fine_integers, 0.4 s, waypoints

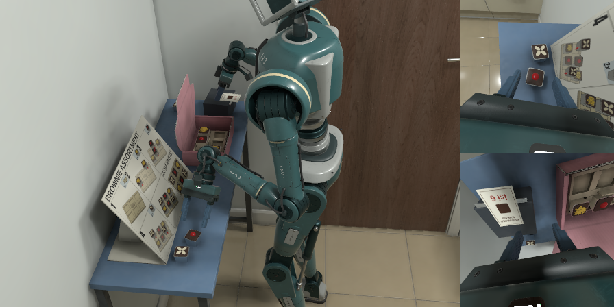R 402 -318 131, 39 5 -92, -14 99 -1, 60. L 296 333 80, 11 64 -76, 99 -17 0, 64. Base. Camera -205 1414 1273, 25 -74 -62, -96 -27 -6
40236,-31781,13097,-1944,27263,315,5999,29566,33261,7999,-19843,-16699,-7337,6352,0,0,0

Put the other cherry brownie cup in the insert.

40247,-31799,13112,-1943,27261,316,5999,29849,34866,3126,-19843,-16690,-7367,6352,-24,8,0
